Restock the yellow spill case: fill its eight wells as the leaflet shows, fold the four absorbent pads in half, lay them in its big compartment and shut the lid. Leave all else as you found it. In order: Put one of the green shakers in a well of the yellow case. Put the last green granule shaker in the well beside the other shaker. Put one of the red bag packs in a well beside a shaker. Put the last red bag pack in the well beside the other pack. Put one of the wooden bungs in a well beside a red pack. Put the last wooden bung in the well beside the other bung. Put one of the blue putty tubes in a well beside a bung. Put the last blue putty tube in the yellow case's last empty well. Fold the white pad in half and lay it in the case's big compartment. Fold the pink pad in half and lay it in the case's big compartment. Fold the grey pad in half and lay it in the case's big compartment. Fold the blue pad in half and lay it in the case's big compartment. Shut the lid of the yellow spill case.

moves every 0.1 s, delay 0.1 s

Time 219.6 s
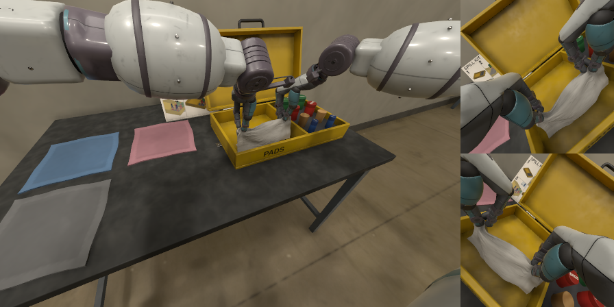C542 R553577397501600499442501581000t521547654i530566656m505565655e654519299 L511579377501600499520499402000t522453654i531434656m506434651e414504297 E478542

R493512519 L492512518
R492511520 L492512519
R493511519 L492511519
R494509514 L494510515
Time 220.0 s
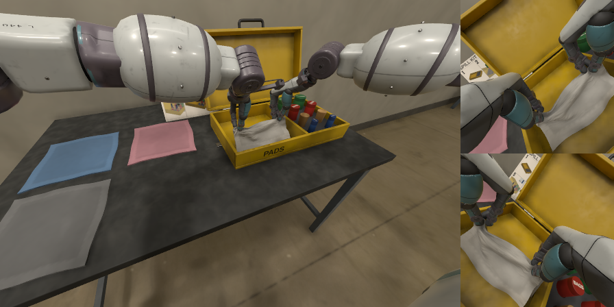C542 R549582404501600499442501581000t521547654i530566656m505565655e648516305 L508584384500600499520499402000t522453654i531434656m506434651e415508298 E478542

R496507510 L496506510e502504502
R498503505 L498502505e500500500
Le501498500
hold
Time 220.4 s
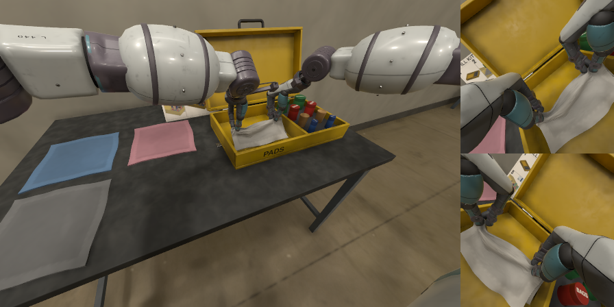C542 R548585408501600499442501581000t521547654i530566656m505565655e645514309 L506586388501600499520499402000t522453654i531434656m506434651e415511299 E478542

hold
hold
R499503504 L498503504
R497506508 L497506508
